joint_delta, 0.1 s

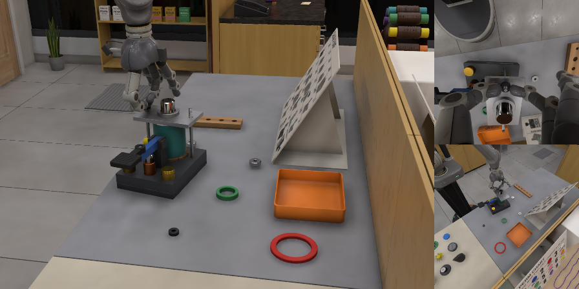R joints -19 28 18 112 -22 46 -44, 476 296 164, 1 5 -100, 26 96 5, 14, tips 0 -22 158, 30 106 171, 0 16 160, -30 105 171. Torso joints 853. Base. Camera 812 -893 625, -12 90 -42, 99 13 -2

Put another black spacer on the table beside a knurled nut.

R503492503497500514493486t500505498i500492504m500493497r500494503 B500500500
